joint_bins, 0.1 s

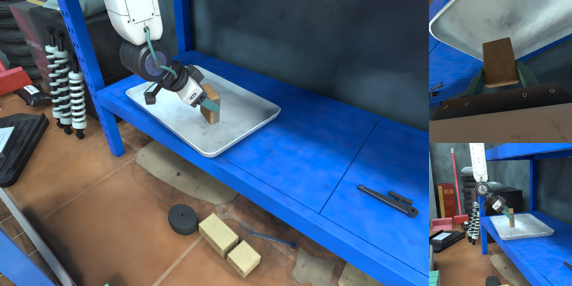R joints 28 78 98 -19 -41 16, 832 -288 131, 69 -12 -71, 33 93 17, 66. Camera 373 -701 514, 57 49 -66, 64 -76 0

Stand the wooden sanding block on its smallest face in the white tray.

127 129 127 128 133 117 129
